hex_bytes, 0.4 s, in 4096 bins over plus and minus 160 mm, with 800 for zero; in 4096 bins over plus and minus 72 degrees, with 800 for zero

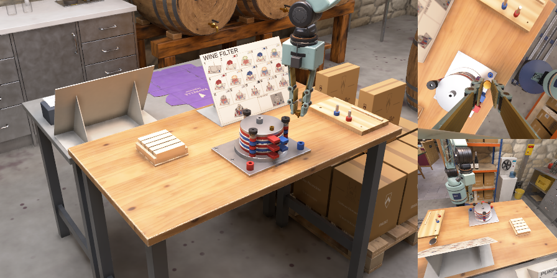R 302 742 1556, 0 100 0, 83 0 -55, 23. Camera 899, -1 48 88, 100 2 0

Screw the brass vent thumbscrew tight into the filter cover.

6346D978A800809463EAD
